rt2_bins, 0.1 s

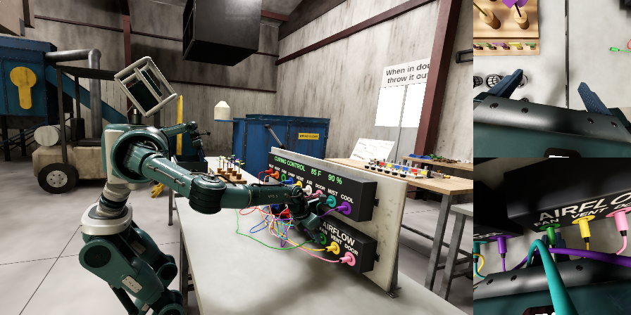R 630 -432 70, 58 -1 -81, -1 -100 0, 13. L 394 386 224, 36 -9 -93, -25 -97 0, 110. Base. Camera 78 -1038 469, 35 92 -16, 94 -35 5

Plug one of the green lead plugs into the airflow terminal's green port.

0 129 128 128 128 128 128 254 128 128 128 128 128 128 0 128 128 128
